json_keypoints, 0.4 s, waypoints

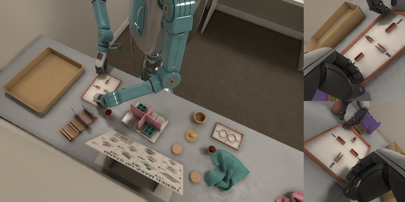R 351 32 31, -1 0 -100, 72 69 0, 14, tips 15 32 124, 24 61 125, 7 61 125. L 403 262 30, 0 0 -100, -69 72 0, 12, tips 15 -33 124, 24 -60 126, 6 -61 125. Base. Camera 345 762 1009, -20 -40 -90, -94 33 6
{"right": {"points": [351.2, 32.2, 151.2, 338.5, 20.6, 31.3, 362.7, 43.9, 31.2], "thumb": [15.3, 32.1, 124.1], "index": [23.9, 60.9, 125.4], "middle": [6.8, 60.6, 125.1]}, "left": {"points": [403.9, 261.7, 149.8, 392.5, 273.4, 29.9, 414.4, 250.6, 29.8], "thumb": [14.7, -33.5, 124.5], "index": [24.2, -59.5, 125.9], "middle": [6.5, -60.8, 125.4]}, "base": [0.0, 0.0, 0.000]}

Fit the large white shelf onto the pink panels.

{"right": {"points": [351.4, 32.7, 139.6, 343.3, 25.6, 19.7, 358.4, 40.1, 19.6], "thumb": [15.4, 38.2, 124.1], "index": [23.9, 52.1, 125.6], "middle": [6.8, 52.7, 125.2]}, "left": {"points": [404.0, 262.5, 138.7, 396.9, 269.0, 18.7, 410.8, 254.7, 18.8], "thumb": [14.8, -41.0, 124.5], "index": [23.8, -53.7, 125.3], "middle": [6.5, -51.9, 125.6]}}
